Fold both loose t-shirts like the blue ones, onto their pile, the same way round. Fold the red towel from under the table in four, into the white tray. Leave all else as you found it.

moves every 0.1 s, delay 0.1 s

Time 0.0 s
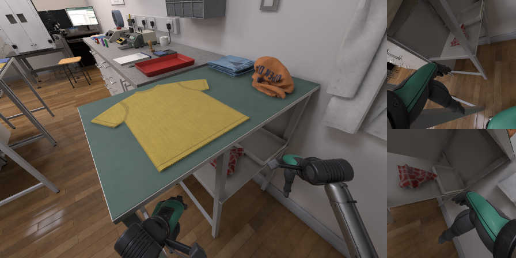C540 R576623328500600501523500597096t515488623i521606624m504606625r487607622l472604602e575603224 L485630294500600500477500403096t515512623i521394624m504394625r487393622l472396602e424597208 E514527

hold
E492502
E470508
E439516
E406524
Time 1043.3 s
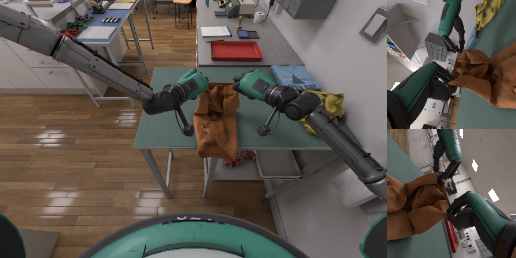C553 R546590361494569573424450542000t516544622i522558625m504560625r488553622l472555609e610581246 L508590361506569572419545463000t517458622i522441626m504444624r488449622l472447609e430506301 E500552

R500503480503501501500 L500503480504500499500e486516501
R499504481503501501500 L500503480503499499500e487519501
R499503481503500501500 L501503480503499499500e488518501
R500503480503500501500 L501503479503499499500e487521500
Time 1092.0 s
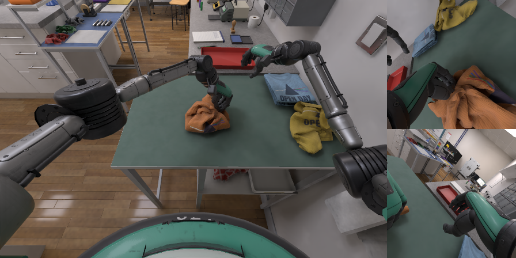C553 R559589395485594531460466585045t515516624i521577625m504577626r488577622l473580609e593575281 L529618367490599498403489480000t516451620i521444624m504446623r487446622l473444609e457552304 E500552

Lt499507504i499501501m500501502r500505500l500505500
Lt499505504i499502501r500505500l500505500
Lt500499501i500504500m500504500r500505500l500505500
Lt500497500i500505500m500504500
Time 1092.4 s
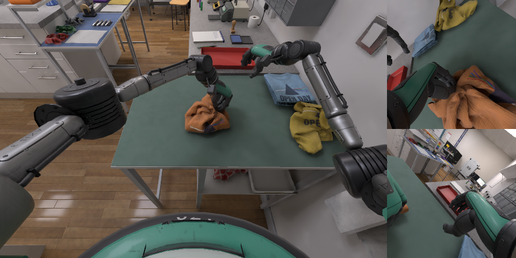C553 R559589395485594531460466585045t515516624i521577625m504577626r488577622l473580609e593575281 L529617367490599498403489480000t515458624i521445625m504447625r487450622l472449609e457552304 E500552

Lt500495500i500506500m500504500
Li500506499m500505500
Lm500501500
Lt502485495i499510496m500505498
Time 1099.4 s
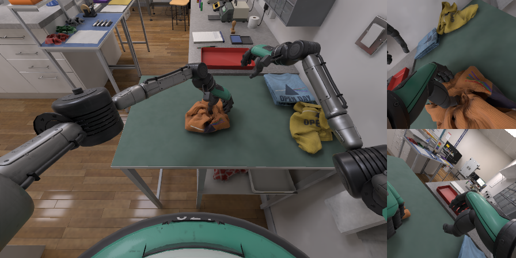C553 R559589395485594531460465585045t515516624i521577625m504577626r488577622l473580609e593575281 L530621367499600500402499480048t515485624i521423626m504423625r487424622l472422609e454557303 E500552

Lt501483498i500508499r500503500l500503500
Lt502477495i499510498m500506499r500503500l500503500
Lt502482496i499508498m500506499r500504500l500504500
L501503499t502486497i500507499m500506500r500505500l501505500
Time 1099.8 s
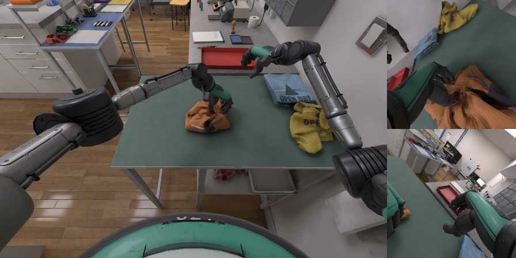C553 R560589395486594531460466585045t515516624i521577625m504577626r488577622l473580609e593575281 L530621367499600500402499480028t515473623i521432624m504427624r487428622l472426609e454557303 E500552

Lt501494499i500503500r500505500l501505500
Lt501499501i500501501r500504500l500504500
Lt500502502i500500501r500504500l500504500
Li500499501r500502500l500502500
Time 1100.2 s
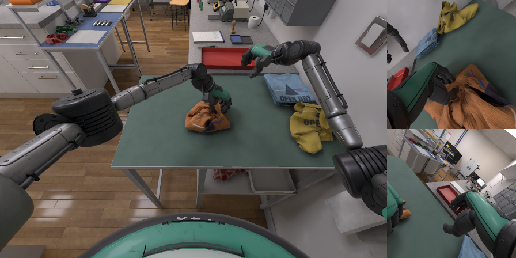C553 R560589395485594531460466585045t515516624i521577625m504577626r488577622l473580609e593575281 L530622367499600500402500480016t515466621i521437624m504433624r487434622l473432609e453557303 E500552

L500502499t500507502i500497501m500498501r500498500l500498500
Lt500504502i500498501r501500500l500499500
Lt501499501i500501500m500500501r500503500l500502500
Lt501494499i500505499m500502500
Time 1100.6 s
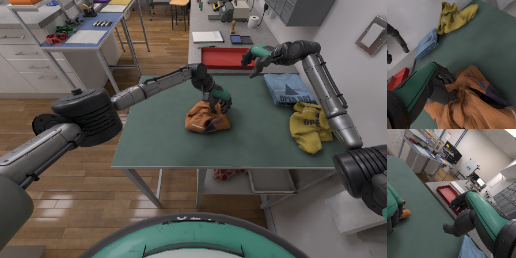C553 R559589395485594531460466585045t515516624i521577625m504577626r488577622l473580609e593575281 L530621367500600500402500480020t514468623i521434625m504431625r487434622l472432609e453557303 E500552

Lt502488497i500509498m500505499r500504500l500504500
Lt502484494i500510497m500506498
Lt503482493i500510497m501506498l500502500
Lt503483494r500503499l500502500
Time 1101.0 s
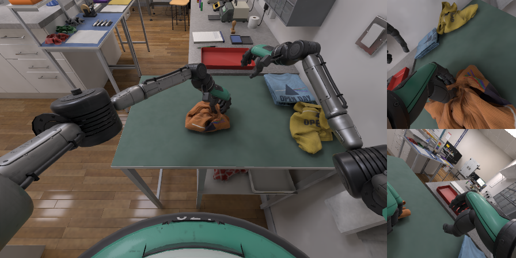C553 R560589395485594531460466585045t515516624i521577625m504577626r488577622l473580609e593575281 L530621367500600500402500480010t515463622i521441624m504436624r488438622l472437609e453557303 E500552

Lt503485494i500508497m500503499
Lt503485494i499509497m500504499l500502500
L500503499t503484494r500503500
Li499510497
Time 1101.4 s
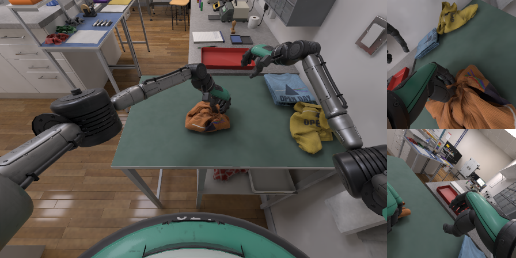C553 R560589395485594531460466585045t515516624i521577625m504577626r488577622l473580609e593575281 L530621367500600500402500480004t515459621i521442624m504439624r487439622l472439609e453557303 E500552

Lm500504499r500503500l500502500
Lt503484493i500511496r500503499
Lt503483493m500505499r500503499
hold
Li499511496l500501500
Lt503482493r500503500
Li499512496
L500503500m500505498l500501500
Lr501503499
Lt503481492i500513495m500505498r501504499l500501500
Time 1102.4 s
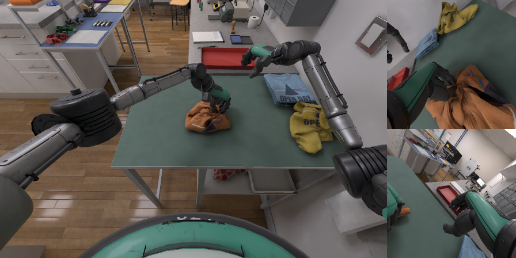C553 R560589395485594531460465585045t515516624i521577625m504577626r488577622l473580609e593575281 L530621367500600500402500480003t515459622i520442625m504440624r487442623l472442609e453557303 E500552

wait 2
Lm500505498l500501500
hold
L500502499
L500495499500499499500
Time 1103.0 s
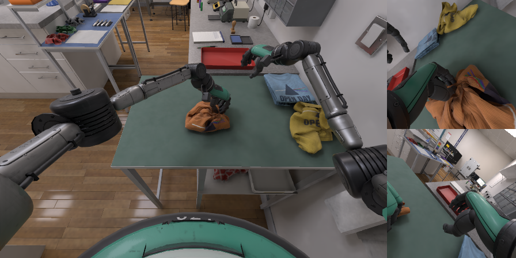C553 R560589395485594531460465585045t515516624i521577625m504577626r488577622l473580609e593575281 L530621367500600501402500480002t515459622i521442625m504441624r487443623l472443609e453557303 E500552

L499486499500498498500
L499481499501497497500
L499479499501497496500
L498478499501498496500e486492504
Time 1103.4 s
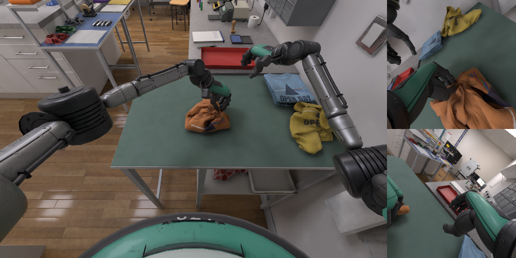C553 R559590395485594531460466585045t515516624i521577625m504577626r488577622l473580609e593575281 L529615367503600502403503477001t515458622i522442625m504441624r488445622l472444609e448556303 E500552

L498478500500498497500m501505498
L499479500500498497500
L500478499501498497500
L499479499501498497500
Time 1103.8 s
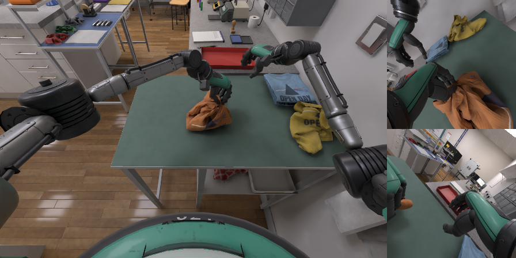C553 R559589395485594531460466585045t515516624i521577625m504577626r488577622l473580609e593575281 L529606367508600503404508474001t515457622i522442625m504441624r488445622l472444609e442553304 E500552

L498479499500498497500
L498479500500497497500
L499480500501498497500
L499488500
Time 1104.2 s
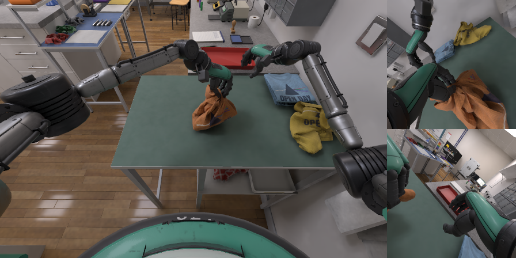C553 R560589395485594531460466585045t515516624i521577625m504577626r488577622l473580609e593575281 L529596367512599504405513470001t515457622i522442625m504441624r488445622l472444609e438550304 E500552

L500496499
hold
L500500500500499500500
hold
hold
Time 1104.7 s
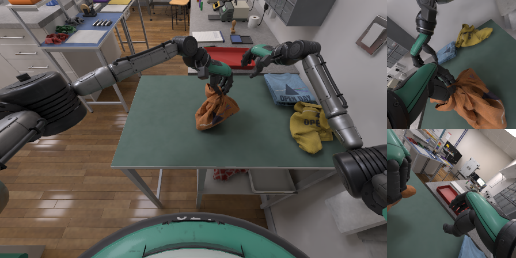C553 R559589395485594531460466585045t515516624i521577625m504577626r488577622l473580609e593575281 L529594366513599505406514470001t515457622i522442625m504441624r488445622l472444609e436550304 E500552

hold
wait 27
L496484498501497497500
L492468497503493494500e476489498
L490462496504492493500e472486496
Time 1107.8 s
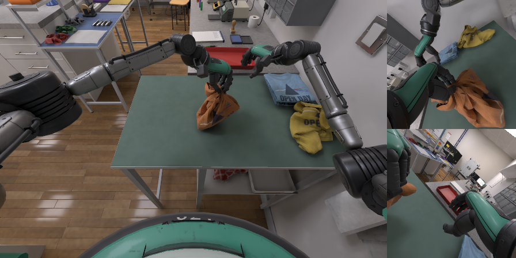C553 R559589395485594531460466585045t515516624i521577625m504577626r488577622l473580609e593575281 L527588366517598508408519465001t515457622i522442625m504441624r488445622l472444609e431548303 E500552

L490463495503492493500
L491462496503492492500
L492463497503492492500
L492464497503493493500
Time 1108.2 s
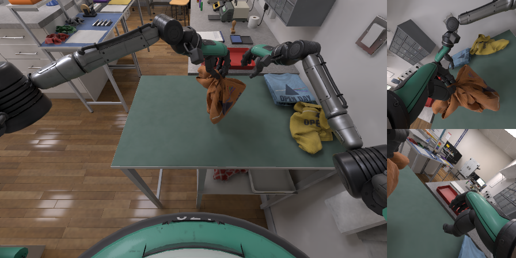C553 R560589395485594531460466585045t515516624i521577625m504577626r488577622l473580609e593575281 L524574365526596515415529457001t515457622i522442625m504441624r488445622l472444609e423544302 E500552

L491464496503493493500
L488464496504492493500t503482492r500501500e483488494
L486465497504492494500
L485466498504493494500
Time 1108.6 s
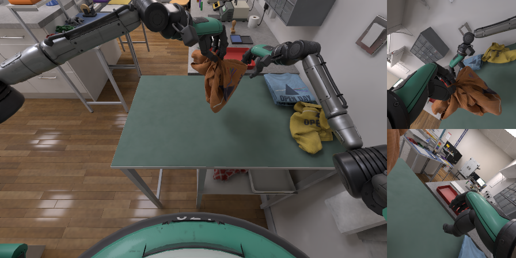C553 R559589395485594531460466585045t515516624i521577625m504577626r488577622l473580609e593575281 L519556364534591525425542448001t515457622i522442625m504441624r488446622l472444609e413539298 E500552

L485467498504493494500
L486467498505493495500
L486466497505493495500
L486466497504492494500
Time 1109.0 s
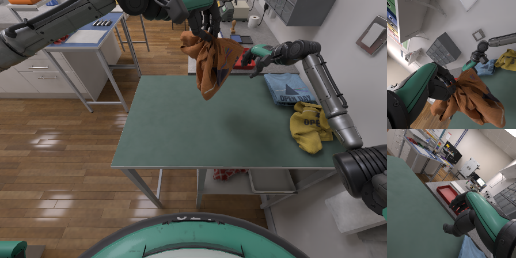C553 R560589395485594531460466585045t515516624i521577625m504577626r488577622l473580609e593575281 L513543363538586533434550445001t515457622i522442625m504441624r488446622l472444609e408537295 E500552

L486469498504493494500
L491481499503496497500m500506498
hold
Li498514495l500501500
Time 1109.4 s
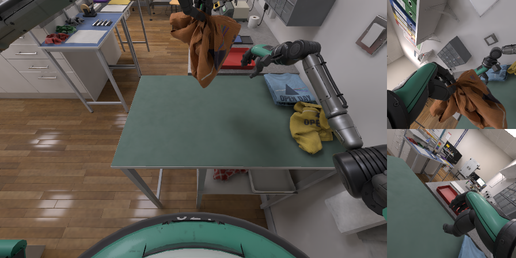C553 R560589395485594531460466585045t515516624i521577625m504577626r488577622l473580609e593575281 L509532363540582541442557442001t515457622i522442625m504441625r488446622l472444609e404535293 E500552

L501500500
hold
hold
Lt504481492m500506498r500501500 E500498
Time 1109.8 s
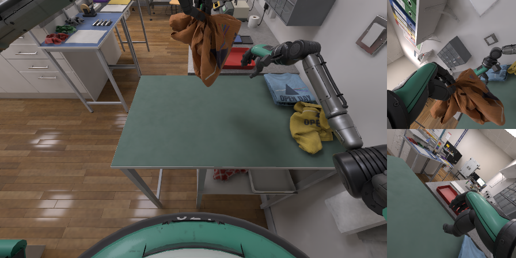C553 R559589395485594531460466585045t515516624i521577625m504577626r488577622l473580609e593575281 L509532363540582541442557442001t514457622i520442625m504441624r488446622l472445609e404535293 E500552

E500484
Li500515495 E500458
Ll500501500 E500431
Lm501507497 E500420
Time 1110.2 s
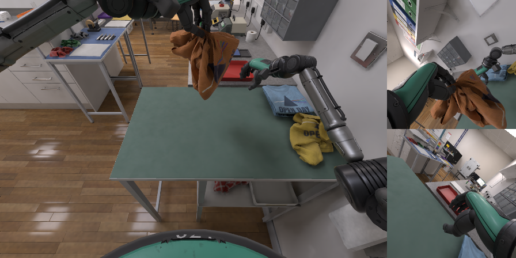C545 R559592393485594531460466585045t515516624i521577625m504577626r488577622l473580609e593578279 L509535361540582541442557442001t514457623i521442626m504441625r488447622l472445609e404538290 E500544

Lt504480491i499515494r500501500 E500431
hold
hold
hold
